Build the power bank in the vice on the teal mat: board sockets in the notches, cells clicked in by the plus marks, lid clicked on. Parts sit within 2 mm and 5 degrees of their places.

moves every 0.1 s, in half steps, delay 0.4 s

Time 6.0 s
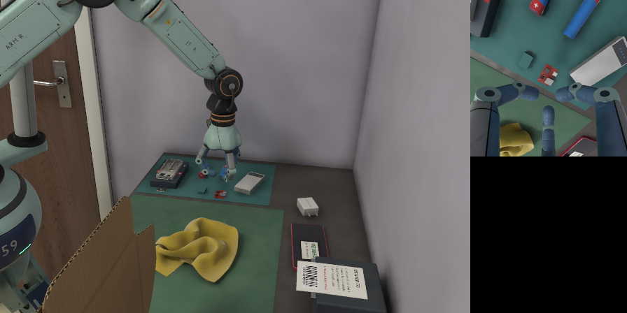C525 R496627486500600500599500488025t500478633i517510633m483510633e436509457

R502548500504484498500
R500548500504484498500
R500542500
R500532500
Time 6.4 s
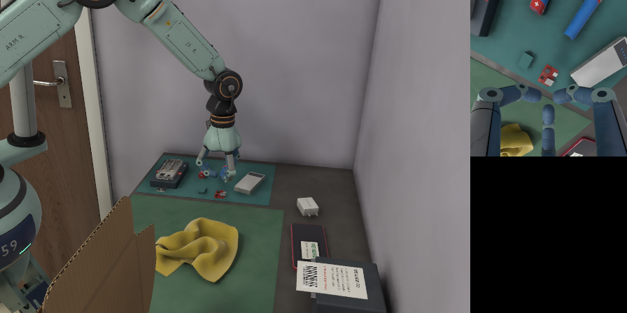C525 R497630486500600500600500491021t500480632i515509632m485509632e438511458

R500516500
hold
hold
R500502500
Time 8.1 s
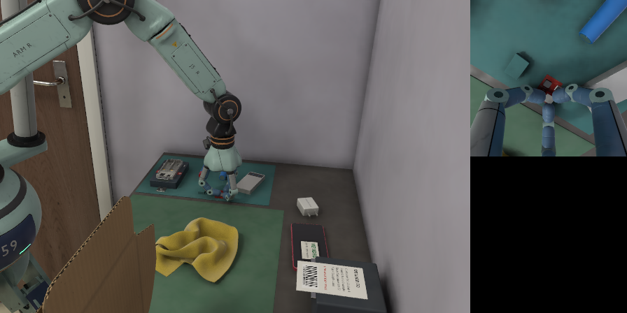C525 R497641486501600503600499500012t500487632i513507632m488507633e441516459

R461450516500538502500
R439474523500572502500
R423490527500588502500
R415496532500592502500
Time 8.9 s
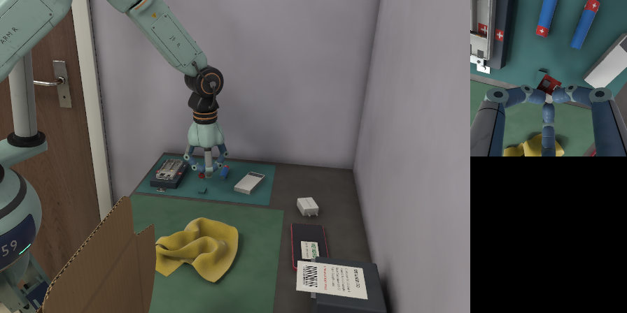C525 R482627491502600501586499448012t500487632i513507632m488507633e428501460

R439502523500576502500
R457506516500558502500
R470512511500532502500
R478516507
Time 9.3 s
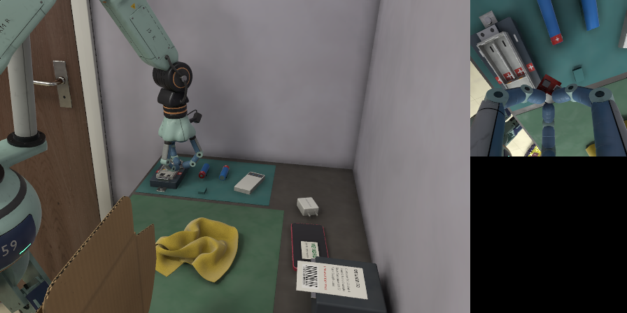C525 R463627498503600500533499406012t500487632i513507632m488507633e420495463

R488512505
hold
R498500500t500502500i493498496m506497496
R500500500502502500500
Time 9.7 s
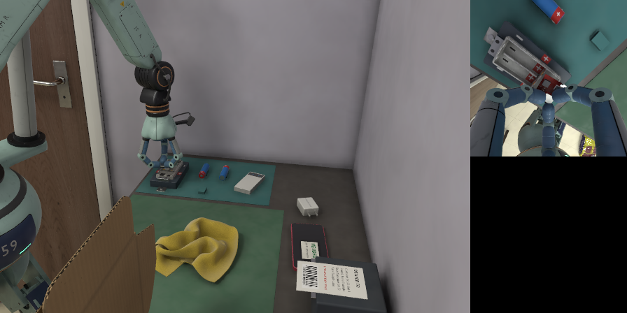C525 R454629501502600498499498400012t500487632i513507632m488507633e419495466

R500500500
R500500500500500500500
R500502500500500500500
R506510498502510498500
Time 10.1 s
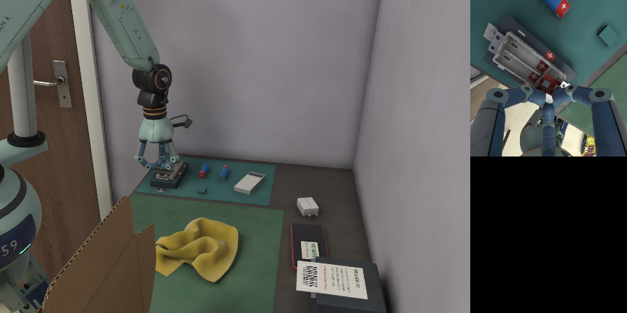C525 R453630501502600498499499400012t500487633i513507632m488507633e419495466

R510518496504520496500
R506518498504516496500
R504514500502508498500
R504510500
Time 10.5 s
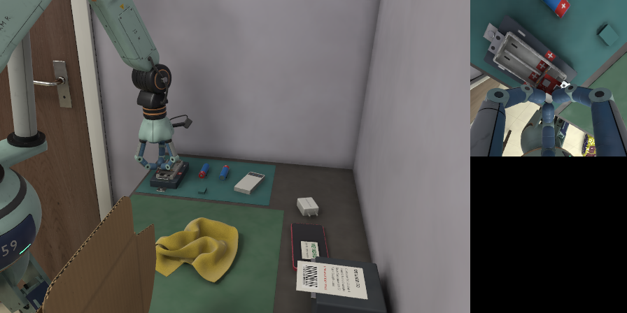C525 R453630501502600499497499400012t500487633i513507632m488506633e419496466

hold
R502502502500500498500
hold
R500502502
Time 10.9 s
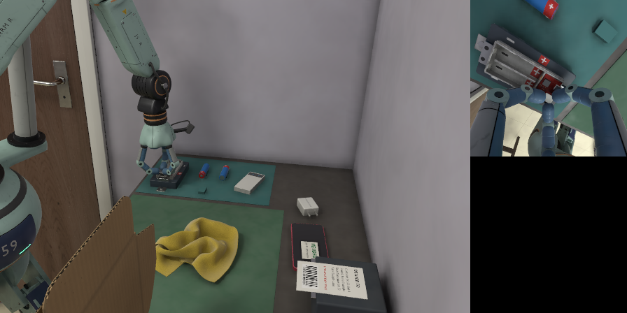C525 R454634501504600501487501401012t500487633i513507632m488507633e421498467

R498502502
R496502500
hold
R498502498
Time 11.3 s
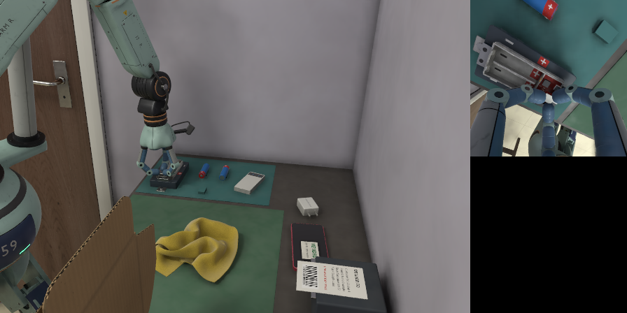C525 R455634501505600501487502401012t500487633i512507632m488507633e421497467

R498502496
R500502496
R502502498
hold
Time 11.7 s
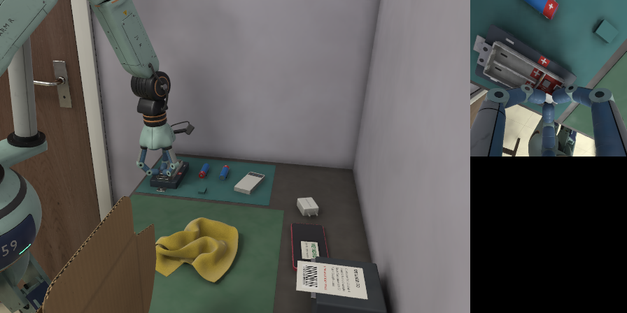C525 R454634501505600501487502401012t500487633i513507632m488507633e421497467

R500502500
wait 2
Rt500501500i497499498m503499498
Rt500501500i499500500m501500500
Rt500498500i502501500m498501500
Rt500495500i504502500m496502500
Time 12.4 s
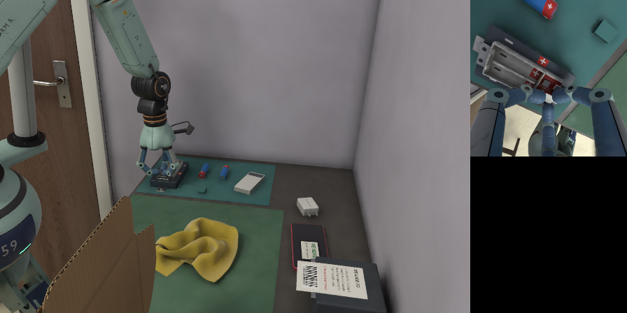C525 R454634501505600501487502401012t500487633i513507632m487507633e421497467

Rt500492500i506504500m494504500
R500500500i504503500m494504500
hold
Rm496503500
Rm500501500
Rm501500500
R500492500t500492501i506503500m496502500
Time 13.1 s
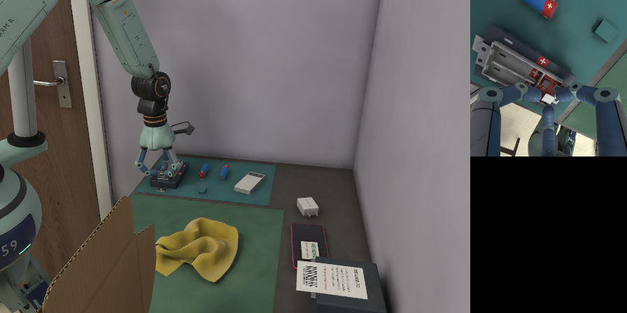C525 R454634501505600501487501401026t500479632i518510632m482510632e421497467

R500478500t500491501
R500470500t500495500
R500466500
R500474500
R500488500t500501500
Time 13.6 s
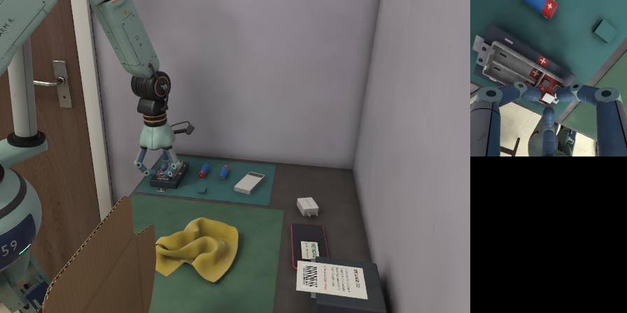C525 R454633501505600501487501401032t500475633i520512632m479512632e420496466

hold
hold
R520500507500480502500
R545500516500456502500
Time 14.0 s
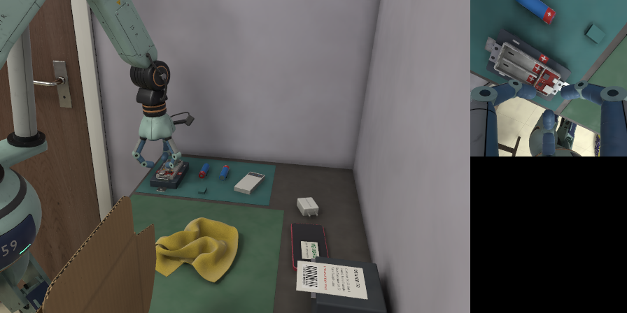C525 R454627501505600501487502401039t500472633i523514632m477514632e417493464

R569504523500432502500
R583504526498416502500
R591504530498408502500
R595504530498404502500
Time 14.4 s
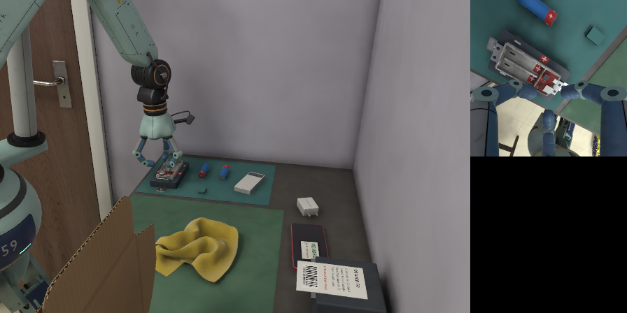C525 R457626502504600501498501400039t500473633i524514632m476514632e419495465

R593504530498402500500
R591506530496402500500
R577508527496412500500
R559514522498426498500
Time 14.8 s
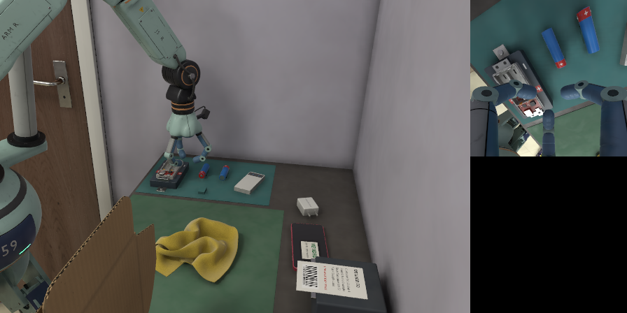C525 R475627508500600502557502418039t500473633i524514632m476514632e429505468

R539522514500456498500
R522526509
R512518503500498498500
hold
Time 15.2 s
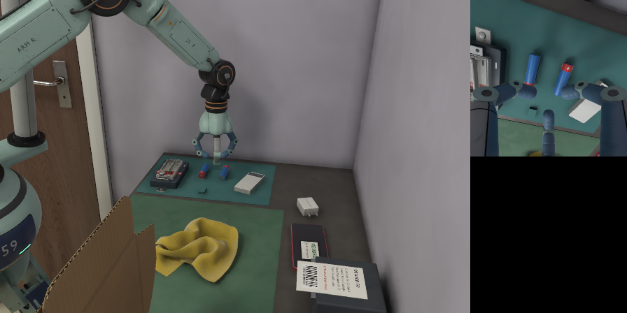C525 R494629514498600499596502473039t500473633i524514632m476514632e437518474

R500500500
hold
R500502500
R500516500502502500500
